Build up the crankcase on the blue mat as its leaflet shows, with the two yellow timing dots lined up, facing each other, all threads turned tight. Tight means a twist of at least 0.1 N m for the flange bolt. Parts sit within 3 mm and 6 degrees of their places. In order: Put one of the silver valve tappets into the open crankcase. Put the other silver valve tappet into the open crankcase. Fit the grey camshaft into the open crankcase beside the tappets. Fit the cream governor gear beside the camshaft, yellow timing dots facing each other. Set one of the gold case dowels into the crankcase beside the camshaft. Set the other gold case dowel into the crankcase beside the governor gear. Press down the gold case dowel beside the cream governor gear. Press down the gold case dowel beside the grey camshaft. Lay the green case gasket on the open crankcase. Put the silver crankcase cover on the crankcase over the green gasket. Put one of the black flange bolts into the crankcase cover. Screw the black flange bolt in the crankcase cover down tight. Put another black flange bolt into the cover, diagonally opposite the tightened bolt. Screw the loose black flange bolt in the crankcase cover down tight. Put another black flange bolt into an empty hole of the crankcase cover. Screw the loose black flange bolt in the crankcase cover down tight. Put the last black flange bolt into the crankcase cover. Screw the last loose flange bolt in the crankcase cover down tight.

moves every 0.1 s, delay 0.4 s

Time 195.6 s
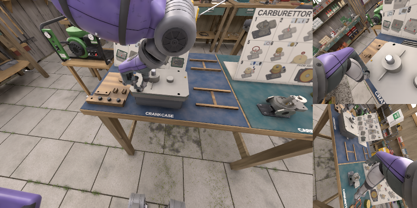C551 R604527276536591523446500584096t515488623i521606624m504606625r487607622e598486173 L485561319495600502590505456001t515466624i516443625m506457572r490460563e441490297

L500500499500554500500e440530490
L499500500500554499500t501485495m500500497r500499497
L499500500500555499500
L499500500501552500500m500500497
L499500500500550500500r500499499
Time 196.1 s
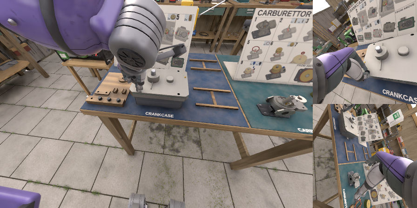C551 R604527276535591523446500584096t515488623i521606624m504606625r487607622e598486173 L485561319498600504537505407000t516465624i516442626m506456568r490460559e426491293

L499500500499548499500
L499500500499545499500i503518493m500499498r499499499e480513483
L499500501500541499500
L499500501499541499500e497507499
L499500501499540499500
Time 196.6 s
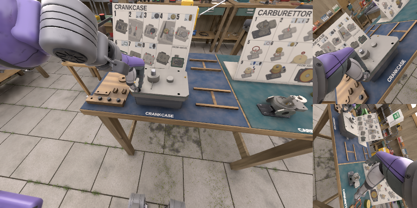C551 R604527276535591523446500584096t515488623i521606624m504606625r487607622e598486172 L485561319502600504445504417000t516465624i516442626m507456564r490458557e398506282

L500500501499541499500
L500500501499547500500e518509522
L500500501499551500500
L500500501499553500500
L500500501499555500500e541506533
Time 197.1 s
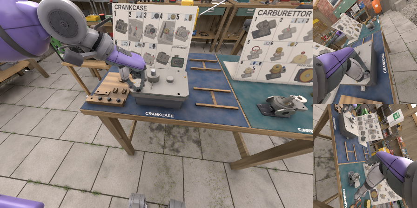C551 R604527276536591523446500584096t515488623i521606624m504606625r487607622e598486173 L485561319505600502403505477001t516465624i516442626m507455562r489458556e393512279

L500500501499557500500
L500499500499556501500e550501529
L501500500499556501500
L501500500499551501500e547498519
L500499500499533501500
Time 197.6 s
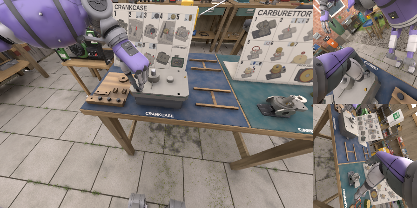C551 R604527276536591523446500584096t515488623i521606624m504606625r487607622e598486173 L485561319504600498419505558001t516464624i516442626m507455562r489458556e408516293

L500499500
hold
L500499500500500500500
Lt500489497i503514495r500499500
L500499500500499500500t500496499i501505499r500499500
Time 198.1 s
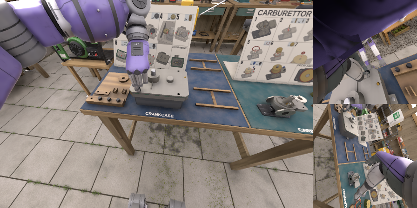C551 R604527276536591523446500584096t515488623i521606624m504606625r487607622e597486173 L485561319501600495495505600001t516465624i516442626m507455562r489458556e430517303

L500499500500497500500t500501500i500499500r500501500
L500499500500495500500t500501500i499499500r500501500
L500499500500493500500t500502500i499498500
L500499500500486500500t500502500i499498500
L500500500500478500500t500504500i499494499m500500502r500500502
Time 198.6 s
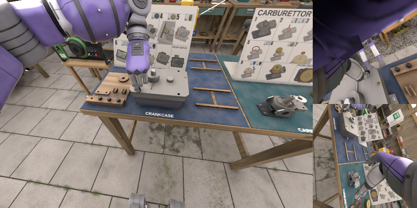C551 R604527276536591523446500584096t515488623i521606624m504606625r487607622e598486173 L485561319501600495495505600001t515465624i516442626m507455562r489457556e430517303

L499500500500464500500i500496499r500501505e469499488
L499500500500451500500t500502500m500500505r501502506
L499500500500445500500m500503506r501502506e451496472
L499500500500443499500m500501507r501501505
L499499500500443499500r500500504
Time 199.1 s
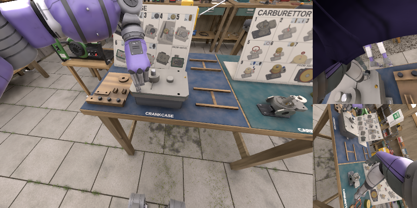C551 R604527276535591523446500584096t515488623i521606624m504606625r487607622e598486173 L485561319502600495468505595008t515469624i515437626m507455563r489458557e425517302

L499499500500444499500m499499504e463490466
L500500499500449499500
L500500499501454499500m500500502e482481475
L500500499500457500500m500500502
L500500499500460500500e494488489
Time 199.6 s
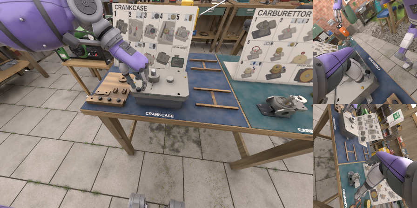C551 R604527276535591523446500584096t515488623i521606624m504606625r487607622e598486173 L485561319504600499403504524009t515470624i515435625m507457571r490460565e402516288

L501501499500461499500e498501498
L501500500500469499500
L500499501501484499500e502504503
hold
hold
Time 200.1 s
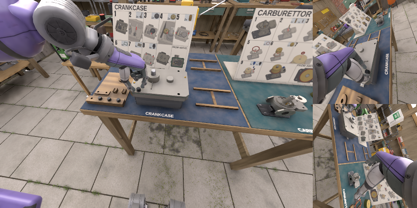C551 R604527276536591523446500584096t515488623i521606624m504606625r487607622e598486173 L485561319503600502416504446009t515470624i515435625m506457574r490460566e394507277

hold
L500501500t500495500i500505500
L500502500
Li500505500
L500501499500501500500t500496500i501505500
L500500500500502500500t500501500i501505500
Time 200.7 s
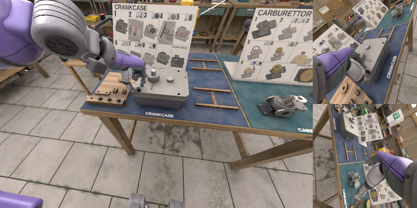C551 R604527276536591523446500584096t515488623i521606624m504606625r487607622e598486173 L485561319504600504429506430009t515470624i515435625m506457574r490460566e394509278

L500500500500502500500t501486496i502514495m500500498r500500499
L500500500500503500500t503472487i505528486m500500497r500500497
L500500500500504500500t505461478i508537476m500500497
L500500500500510500500t506462479i508536478m500500497r500500497
L500499500500519500500t506462479i508537477m500500497r500500497
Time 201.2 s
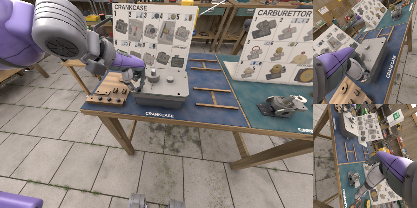C551 R604527276536591523446500584096t515488623i521606624m504606625r487607622e598486173 L485562319504600504428506431002t515466625i516440626m506457575r490460566e393509278

L500499500500529500500m500500497
L500500500500536500500m500500497r500500497e502515507
L500500500500542500500
L500500500500545500500m500500497r500499497
L500500500500546500500
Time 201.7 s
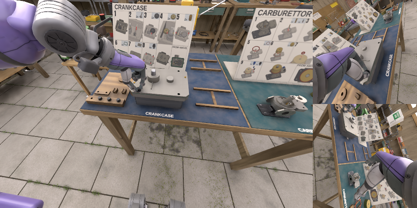C551 R604527276536591523446500584096t515488623i521606624m504606625r487607622e598486173 L485562319504600503420505440000t515464624i516443625m506456571r490460562e393511277

L501499500500546500500
L501499499500538500500m500500497r500499498e525503523
L501500499500527500500
L500499499500523500500
L500499499500521500500t501462479m500499498r500499499
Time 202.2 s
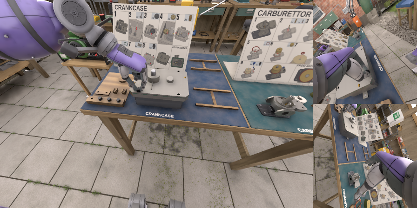C551 R604527276536591523446500584096t515488623i521606624m504606625r487607622e598486173 L485562319505600499401505514000t516463624i516443625m506456566r490459558e398518285

L500500499501520501500
L500499499501520501500e517496510
L500499499501520501500
L500499499500520501500t498463480
L500500498500521501500
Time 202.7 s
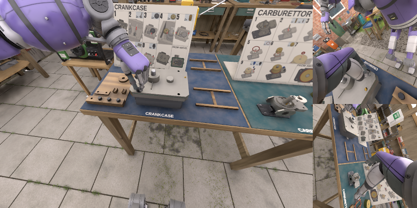C551 R604527276536591523446500584096t515488623i521606624m504606625r487607622e598486172 L485562319505600496422506563000t520463624i516443625m506456563r490458556e409520294

L500499498501521501500e518496508
L500499498501520501500e518491507
L499499498500520501500t494463480
L499499498500514501500
hold
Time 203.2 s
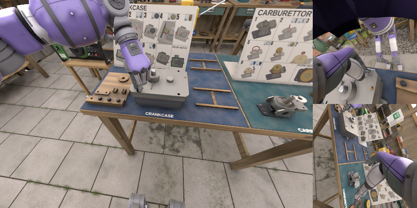C551 R604527276536591523446500584096t515488623i521606624m504606625r487607622e598486172 L486562319503600495450506586000t522463624i516443625m506455562r490457555e419520299

Lt492464480i508538476
hold
L499499499501501501500
L499499498501508501500t491464480
L499499498501516500500
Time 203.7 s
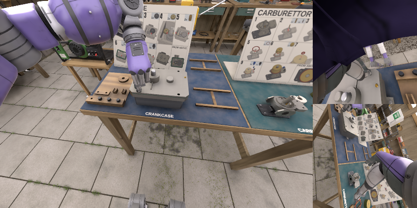C551 R604527276536591523446500584096t515488623i521606624m504606625r487607622e598486172 L486562319502600494475506597000t524463624i516443625m506455562r490457555e426519302

L500499499500514501500t490463479
L499499499500507501500
Lt489464480i508539475
hold
L500500500500500500500t488464480
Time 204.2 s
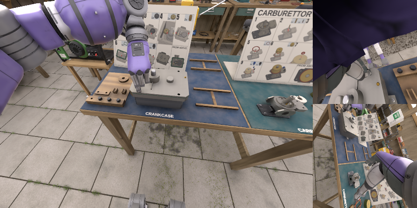C551 R604527276536591523446500584096t515488623i521606624m504606625r487607622e598486172 L486562319502600494488506599000t524463624i516443625m506455562r490457555e428519303

hold
hold
hold
L500500500500500500500
hold
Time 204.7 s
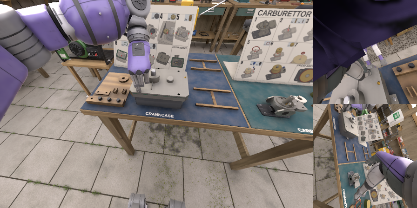C551 R604527276536591523446500584096t515488623i521606624m504606625r487607622e598486172 L486562319502600493491507599000t523463624i516443625m506455562r490457555e430519304

hold
Li508540474
hold
Lt494479491i505524488
L500499499501501501500t499498499i500502499
L499499498502501502500t500501500i500499500
Lt499501500i500498500
Lt499501500i500498500
Lt499501500i500498500
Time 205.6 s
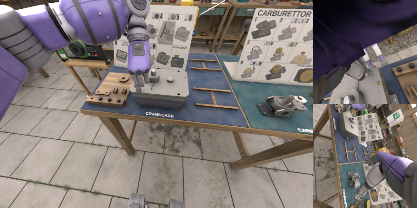C551 R604527276536591523446500584096t515488623i521606624m504606625r487607622e598486173 L486562319502600493491507599000t524463624i516443625m506455562r490457555e430519304

Lt496505500i499495500m500500502r500501503
Lt492506500m500501507r500503506
Lt492505500i500498500m500501505r500502508
Lt495502500m500501508r500502506
Lt498500500i500501500r500500505
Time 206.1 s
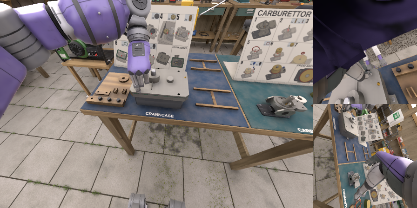C551 R604527276536591523446500584096t515488623i521606624m504606625r487607622e598486173 L486562319500600495491505599004t524466624i516439625m506455562r490457555e430519304

Lm500500505
L500499500
Lm500500502
L500498500
hold
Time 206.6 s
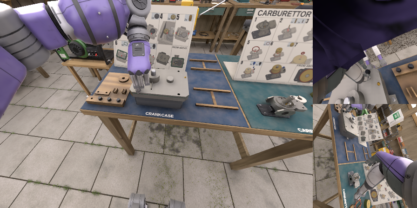C551 R604527276536591523446500584096t515488623i521606624m504606625r487607622e598486173 L486562319500600495491505600010t516472624i516436625m507457571r490460564e430519304

hold
hold
L500491500t500502500i500497500
L498482500500498500500
L489484501500490500500
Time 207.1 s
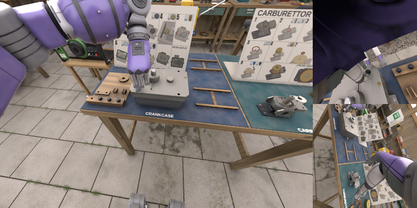C551 R604527276536591523446500584096t515488623i521606624m504606625r487607622e598486173 L486561319500600495491505600010t516471624i515436625m507457574r490460566e430519304

L477491503500480500500
L466499504500471500500e455501482
L460504504500466500500e448503475
L458508504500464499500e448505470
L459509504500464499500e451507466
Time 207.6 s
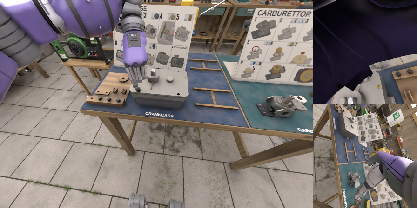C551 R604527276535591523446500584096t515488623i521606624m504606625r487607622e598486173 L483556319501600495482505598013t515473624i515433625m507457574r490460566e427517303

L457510504500463500500e454508462
L458511504499464500500e459508460
L462512504500466500500e466507461
L468513503500471500500
L474514503500477500500
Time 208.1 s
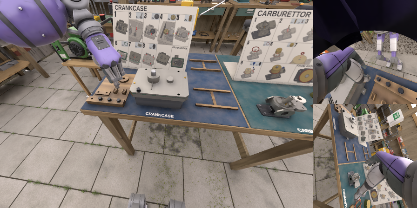C551 R604527276535591523446500584096t515488623i521606624m504606625r487607622e598486173 L462559321504600497427505568013t515473624i515433625m507457574r490460566e402519289

L479516502500482500500
L488515501500489500500
L494515501500495500500
L499512501
L500509500
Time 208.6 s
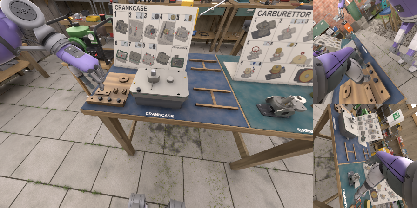C551 R604527276535591523446500584096t515488623i521606624m504606625r487607622e598486173 L445566324506600499402506521013t515473624i515433625m507457574r490460566e385523270

hold
L500501500
hold
hold
L500506500
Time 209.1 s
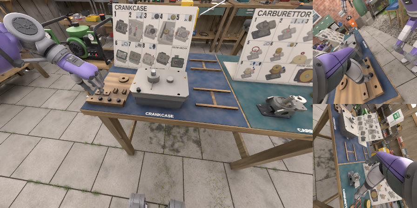C551 R604527276536591523446500584096t515488623i521606624m504606625r487607622e598486173 L442572324506600499401506514013t515473624i515433625m507457574r490460566e383525266

L500513500
L500515499500500501500
L500512500
L500509500
L500506500
L500503500
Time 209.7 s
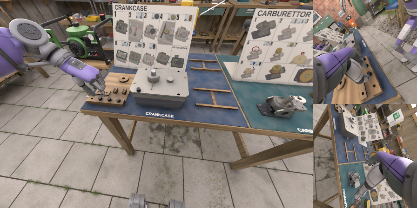C551 R604527276536591523446500584096t515488623i521606624m504606625r487607622e598486173 L442576324505600499401505514013t515473624i515433625m507457574r490460566e383526266

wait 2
Lt500496500i500505500
hold
Lt499496500i500505500
Lt499496500i500505500
Li500505500
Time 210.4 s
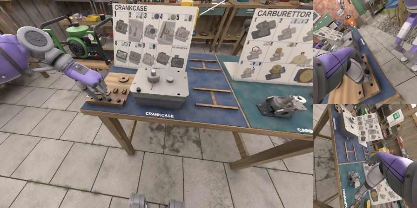C551 R604527276536591523446500584096t515488623i521606624m504606625r487607622e598486173 L442579324505600499401505514013t516473624i515433625m507457574r490460566e383527266

Lt500497500i501505500
Lt500496500i501506500
Lt500498500i500501499
Lt501496499i501506498m500500499
Lt501492497i502510496m500500497r500500497
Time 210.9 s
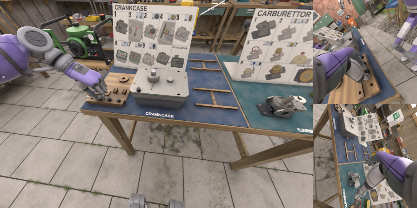C551 R604527276536591523446500584096t515488623i521606624m504606625r487607622e598486173 L442579324505600499401505514004t515468624i516440626m507457574r490460566e383527266

Lt501488496i502514495
Lt501488496m500500497r500500497
Lm500500497r500500497
Lm500500497
Lm500500497r500500497
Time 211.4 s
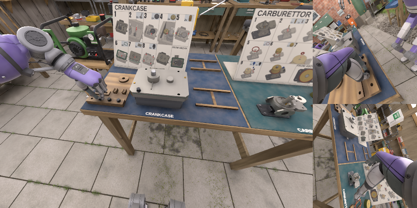C551 R604527276536591523446500584096t515488623i521606624m504606625r487607622e598486173 L442579324505600499401505514002t515467624i516442626m507457573r490460565e383527266

Lm500500497r500499497
hold
Lm500500497r500499497
hold
L500495500m500500497r500499498
L500486500
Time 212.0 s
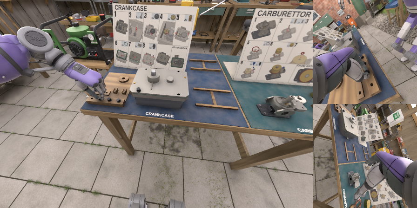C551 R604527276536591523446500584096t515488623i521606624m504606625r487607622e598486173 L442579324505600499401505514001t515466624i516443625m507456568r490459559e383527266

L501473500500499500500
L503461501500497500500m500499499r500499499e499489499
L511455503500489500500e499487498
L524455507500477500500e501487498
L533462509500468500500e501489500
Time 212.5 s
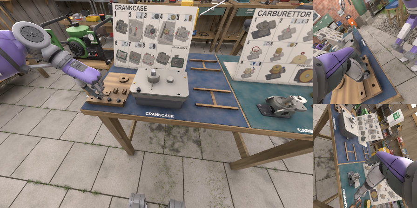C551 R604527276536591523446500584096t515488623i521606624m504606625r487607622e598486173 L442575324505600499401505514001t515466624i516443625m507456564r490458556e383527266

L537473511500464500500e503488503
L539482511500462499500
L539488511500462499500
L539491511500462499500
L540493512500461499500
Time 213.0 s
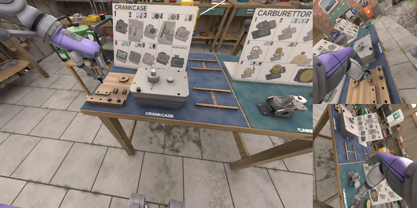C551 R604527276536591523446500584096t515488623i521606624m504606625r487607622e598486173 L453553327504600501403504477002t515466624i516443625m507455563r490457555e383520266

L540494512500461499500e531475532
L540493512501461500500e540470535
L539493512501461500500e550469536
L540492512501460500500e560470536
L539493512500461500500e566473531
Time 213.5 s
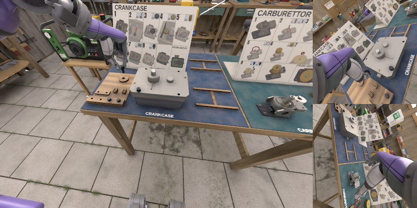C551 R604527276536591523446500584096t515488623i521606624m504606625r487607622e598486173 L474547333503600503441504420002t515466624i516443625m507455563r490457555e390512275

L540493512500462500500e572477526
L540493512500461500500e576483520
L539494512501461500500e578490514
L540496512501461500500e580497508
L539498512500463500500e578504501
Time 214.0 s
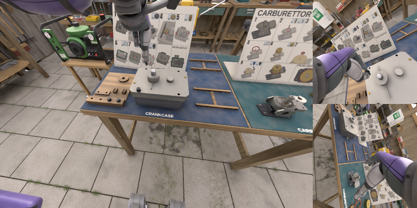C551 R604527276536591523446500584096t515488623i521606624m504606625r487607622e598485173 L494543339500600505507505400002t515466624i516443625m507455563r490457555e418497293

L538503511500464500500e577517498
L534509510501468500500e571529496
L526516508501475500500e557529492
L517523505501484500500
L509525503501491500500
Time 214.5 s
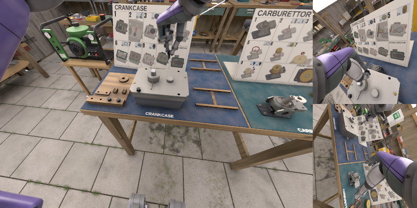C551 R604527276536591523446500584096t515488623i521606624m504606625r487607622e598485173 L515541346497600503570505429002t515466624i516443625m507455563r490457555e460493299

L503522502
L500517502
L500512501t502488497
L500508500
L500503500
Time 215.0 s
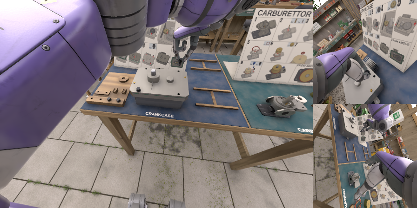C551 R604527276536591523446500584096t515488623i521606624m504606625r487607622e598486173 L525551348495600502590505456002t515466624i516443625m507455563r490457555e486506296

hold
hold
L500501501500499499500
L499502502499499497500
L499503502498500497500
L499504501
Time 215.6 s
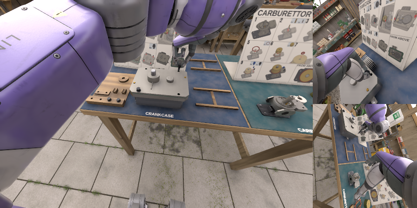C551 R604527276536591523446500584096t515488623i521606624m504606625r487607622e598486173 L525556349495600503590505456002t515466624i516443625m507455563r490457555e486509297

L500505500499500499500
L500505500500500499500
L500505500
L500505500
L500505500
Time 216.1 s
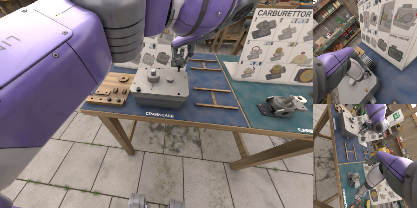C551 R604527276536591523446500584096t515488623i521606624m504606625r487607622e598486173 L525557349499600501590502457002t515466624i516443625m507455563r490457555e485510298

L500504500
L500504500e500506502
hold
hold
R500500500 L500500500
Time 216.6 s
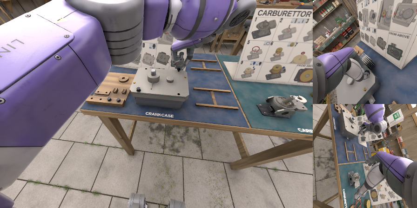C551 R604527276536591523446500584096t515488623i521606624m504606625r487607622e598486173 L525560349499600501590501457002t515466624i516443625m507455563r490457555e484511299

hold
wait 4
L500500500500512500500
L500500501500525500500
L500500501500540500500
L500500502500552500500
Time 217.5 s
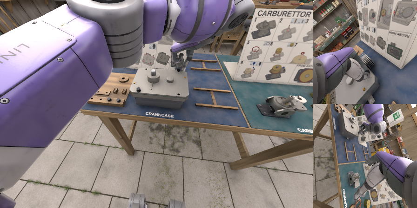C551 R604527276536591523446500584096t515488623i521606624m504606625r487607622e598486173 L525561349499600501590501457002t515466624i516443625m507455563r490457555e484513299

L500501501499558500500
L500501501499558500500
L500501501499559499500t501487495i502511496
L501501501499558499500
L501501501500556499500
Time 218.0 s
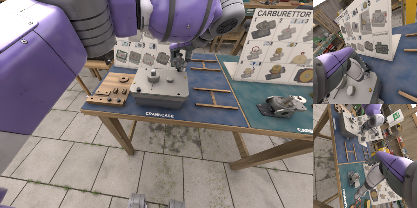C551 R604527276535591523446500584096t515488623i521606624m504606625r487607622e598486173 L525561350500600501555501416002t515466624i516443625m507455563r490457555e468510304

L501500501500553499500e473514499
L501500501500551499500
L501500501500549499500
L501500501500547500500
L501500501500548500500
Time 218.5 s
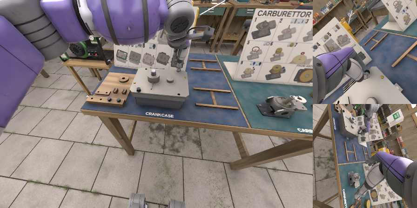C551 R604527276535591523446500584096t515488623i521606624m504606625r487607622e598486173 L526561350500600500464500407002t516466624i516443625m507455563r490457555e442515306

L501501500499548500500
L501501500499544500500
L501500499500538500500
L501500500500535501500
L501500500500529501500
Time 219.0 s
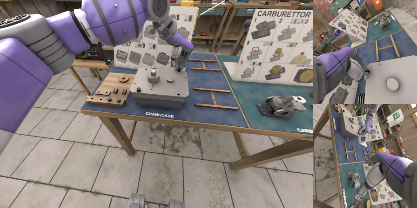C551 R604527276536591523446500584096t515488623i521606624m504606625r487607622e598486173 L526561350500600500402500480002t516466624i516443625m507455563r490457555e442524307

L500500499500516501500
L500500499t498487496i502512496
hold
hold
L499501500499499499500t499492498i501507498
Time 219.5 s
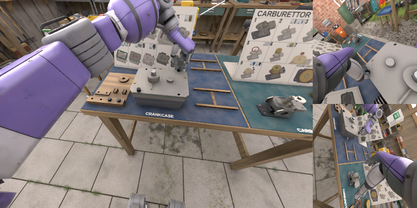C551 R604527276536591523446500584096t515488623i521606624m504606625r487607622e598486173 L526561350501600499411501545002t518466624i516443625m507455563r490457555e464524306

L498501500498498496500t500499500i500501500
L498501500499496497500t501501500i500499500
L499501500500493499500t501502500i500499500
L499501500500486500500t501502499i500499499
L499500500500478500500t500503500i499498500
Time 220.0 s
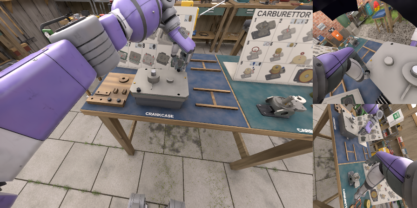C551 R604527276536591523446500584096t515488623i521606624m504606625r487607622e598486173 L526561350501600499413502549002t516466624i516443626m507455563r490457555e466524306

L499500500500465500500i499497500e452503500
L500500500500454500500t500501500
L500500499500451499500t500499500i500499499
L500499499500452499500t500499500m500500501r500500501
L500499499500454499500t499500500i500498500m500499504r500502505
